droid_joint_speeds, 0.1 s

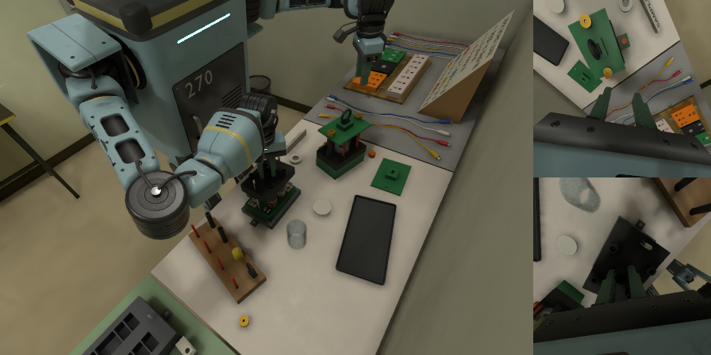R joints 79 24 -92 124 69 -94 145, 285 -58 146, 3 -3 -100, -71 -71 0, 21. L joints 82 61 -65 118 88 -103 -85, 380 302 283, 1 0 -100, -64 77 0, 37. Torso joints 517. Base. Camera 648 -450 731, -45 48 -75, 80 60 -10

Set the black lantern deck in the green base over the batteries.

[-0.21, 0.00, -0.26, -0.20, -0.35, 0.25, -0.08, 0.88, 0.00, 0.00, 0.00, 0.00, 0.00, 0.00, 0.00, 0.66, 0.000, 0.000, 0.000, 0.00]
